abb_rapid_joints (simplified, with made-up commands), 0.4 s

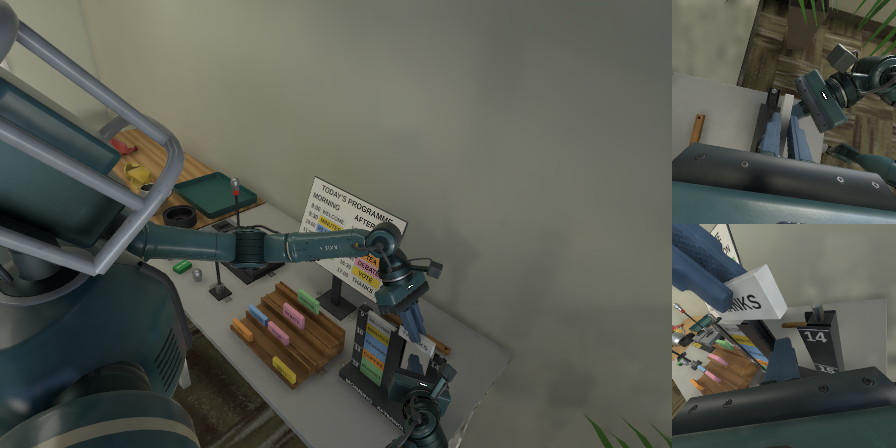R joints 22 10 -13 80 -108 50 -49, 594 -60 198, 56 78 -28, 76 -62 -20, 0. L joints 64 5 -50 66 -116 80 -28, 585 -59 289, 16 -53 -83, -96 -29 0, 11. Torso joints 484. Base. Camera 135 -445 897, 44 72 -54, 87 -48 6
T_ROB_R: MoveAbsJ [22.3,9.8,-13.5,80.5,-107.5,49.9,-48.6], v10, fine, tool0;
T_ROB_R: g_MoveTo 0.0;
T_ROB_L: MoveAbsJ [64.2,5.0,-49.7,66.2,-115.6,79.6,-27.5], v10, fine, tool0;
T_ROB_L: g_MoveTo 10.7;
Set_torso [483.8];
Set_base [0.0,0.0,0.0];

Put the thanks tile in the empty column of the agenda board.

T_ROB_R: MoveAbsJ [22.3,9.8,-13.5,80.6,-107.5,49.9,-48.6], v10, fine, tool0;
T_ROB_R: g_MoveTo 0.9;
T_ROB_L: MoveAbsJ [65.2,3.5,-49.6,58.2,-114.7,76.9,-33.3], v80, fine, tool0;
T_ROB_L: g_MoveTo 0.0;
Set_base [-0.1,-0.2,0.0];
